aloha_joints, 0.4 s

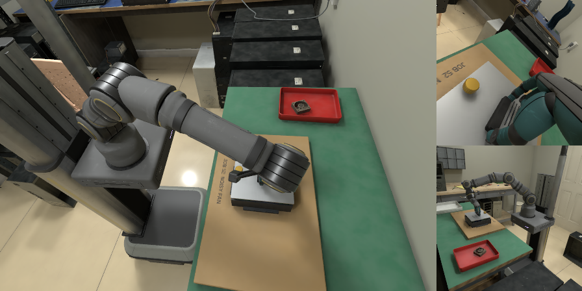R joints 29 44 9 64 27 89 -112, 505 -104 87, -8 -1 -100, 6 100 -1, 34, tips 12 7 104, 12 70 105, 5 37 53. Torso joints 511. Base. Camera 474 -395 574, -15 60 -79, 99 10 -11
[0.512, 0.767, 0.152, 1.120, 0.468, 1.555, -1.947, 0.42, 0.012, 0.007, 0.104, 0.012, 0.070, 0.105, 0.005, 0.037, 0.053, 0.511, 0.000, 0.000, 0.000]

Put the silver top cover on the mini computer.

[0.513, 0.788, 0.153, 1.109, 0.471, 1.558, -1.948, 0.23, 0.014, 0.028, 0.101, 0.015, 0.047, 0.101, 0.005, 0.037, 0.053, 0.511, 0.000, 0.000, 0.000]
